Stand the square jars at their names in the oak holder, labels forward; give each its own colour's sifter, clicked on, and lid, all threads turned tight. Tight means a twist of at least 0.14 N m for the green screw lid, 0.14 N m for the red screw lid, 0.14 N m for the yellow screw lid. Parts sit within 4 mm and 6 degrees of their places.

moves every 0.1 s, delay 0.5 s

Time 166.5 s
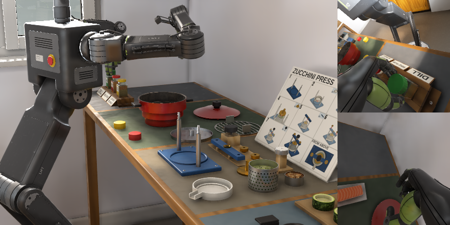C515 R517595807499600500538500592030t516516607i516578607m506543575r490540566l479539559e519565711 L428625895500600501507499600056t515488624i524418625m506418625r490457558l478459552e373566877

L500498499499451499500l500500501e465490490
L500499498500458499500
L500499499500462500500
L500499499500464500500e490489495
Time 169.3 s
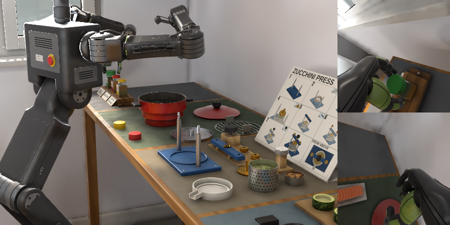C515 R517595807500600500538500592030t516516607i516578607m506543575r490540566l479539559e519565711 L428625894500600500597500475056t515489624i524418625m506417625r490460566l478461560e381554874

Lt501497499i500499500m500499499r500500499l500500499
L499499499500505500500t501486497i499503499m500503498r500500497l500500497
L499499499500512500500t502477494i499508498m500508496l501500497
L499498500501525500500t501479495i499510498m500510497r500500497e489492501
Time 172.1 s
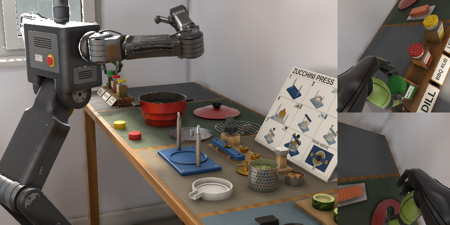C515 R517595807500600500538500592030t516516607i516578607m506543575r490540566l479539559e519565712 L427626895500600501404500527038t516480624i524427625m507426625r490457555l478458551e337563874

L500500499500554501500
L500499499500546501500t499476493
L499499498500535501500
L499499498500521501500t494476493
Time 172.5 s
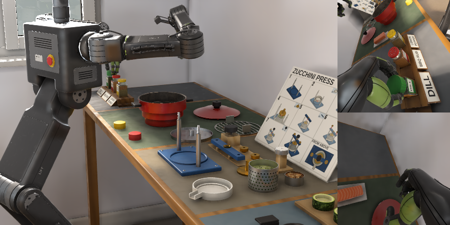C515 R517595807500600500538500592030t516516607i516578607m506543575r490540566l479539559e519565712 L427626895501600501449500586038t516480624i524427625m507426625r490457555l478458551e356566878

hold
hold
Lt490476493i498514497
Lt493480495i499512498m500509497
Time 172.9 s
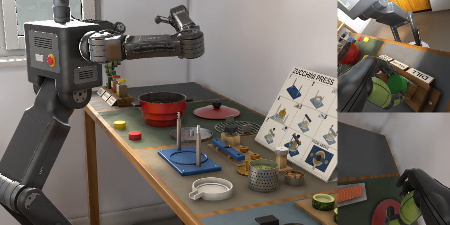C515 R517595807500600500538500592030t516516607i516578607m506543575r490540566l479539559e519565711 L427626895501600500523500597038t519479624i524426625m506426625r490457555l478458551e377566877

Lt496492498i500505499m500504499
L500497499t500501500i500499500m500499500e505497499
L500492499t500503500i500497500m501497500e505494499
L500485498t500505500i500495500m501495500
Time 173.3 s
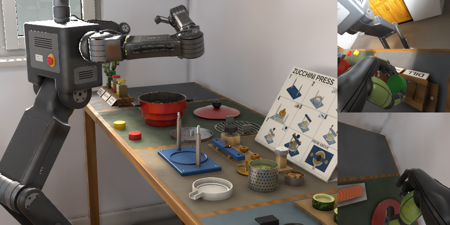C515 R517595807500600500538500592030t516516607i516578607m506543575r490540566l479539559e519565711 L427626895500600500539500592038t521479624i524426625m506427625r490457555l478458551e380567876

L501476491500498500500t498514500i500486500m501487500r500502504l500501503
L503471482500494500500t496513500i500488500
L507473468500487500500t495509500i499493500m500492500r500502507l501502506
L512479454500481500500m500498500r500500504l501501503e479488502
L515485445500478500500r500500504l500500502e480490502
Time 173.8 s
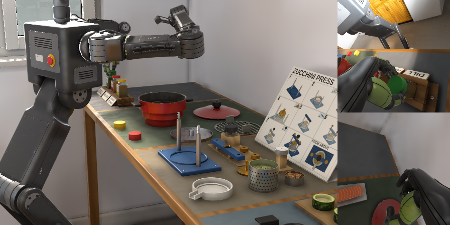C515 R517595807500600500538500592030t516516607i516578607m506543575r490540566l479539559e519565711 L427624895500600500540500592042t521481624i524424625m506424625r490457555l478458551e380565876

L516491441500476500500t499500500l500500502e481492501
L517494439499475499500r500500502e484496501
L517496438499475499500r500500502e488495500
L518498439499475499500l501500502e494492499
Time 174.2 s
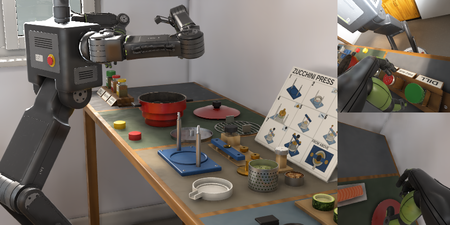C515 R517595807500600500538500592030t516516607i516578607m506543575r490540566l479539559e519565711 L430614885500600500527500596067t517494624i524412625m506412625r490459561l478460555e376561877

L518502439499475499500r500501501e498493499
L517504441499475499500r500501501e504491498
L516506443499477499500l500501501e509488497
L512505455499482499500e512488496
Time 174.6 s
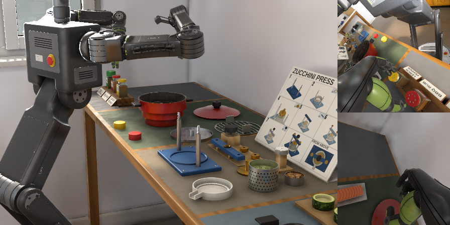C515 R517595807499600500538500592030t516516607i516578607m506543575r490540566l479539559e519565711 L438610860500600501493499600067t516494624i524412625m506412625r490459564l478460558e367557877

L508504470499488499500e511490496
L504502485499493499500e506495498
hold
hold
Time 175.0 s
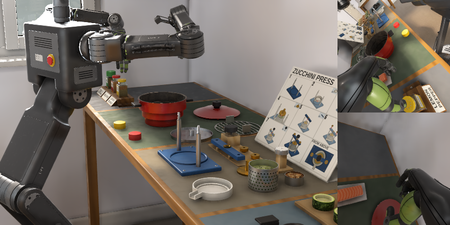C515 R517595807500600500538500592030t516516607i516578607m506543575r490540566l479539559e519565711 L445611835500600501458499591067t516494624i524412625m506412625r490460566l479460559e366553876

hold
hold
hold
B499500498
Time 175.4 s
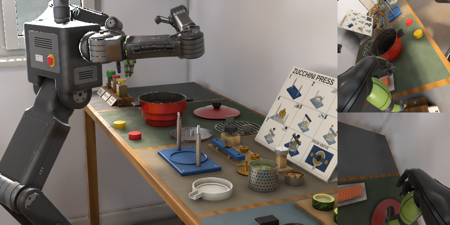C515 R517595807499600500538500592030t516516607i516578607m506543575r490540566l479539559e519565711 L449612824500600500444500583067t516494624i524412625m506412625r490460566l478461560e370548875

B494500488
B486499472
B478499456
L497498496501500500500 B472499444
B467499435
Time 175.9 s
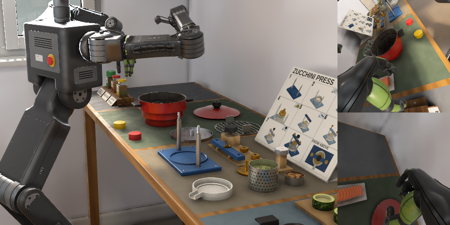C515 R517595807500600500538500592030t516516607i516578607m506543575r490540566l479539559e519565711 L449612824501600500444501583067t516494624i524412625m506412625r490460566l478461560e370548875

L499499499 B465500430
B465500429
B468500433
B471499441
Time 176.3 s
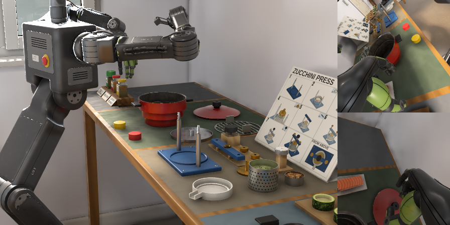C515 R517595791499600499547501588030t516516607i516578607m506543575r490540566l479539559e512565698 L451613814500600499453501588067t516494624i524412625m506412625r490460566l478461560e375548872

B477500453
B484500468
B493500484
hold
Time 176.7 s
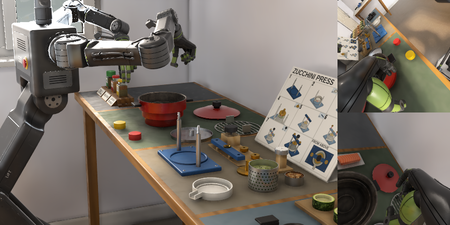C515 R511595753500600500564500577030t516516607i516578607m506543575r490540566l479539559e488565666 L451612790500600500472500596067t516494624i524412625m506412625r490460566l478461560e390548863

hold
hold
hold
hold
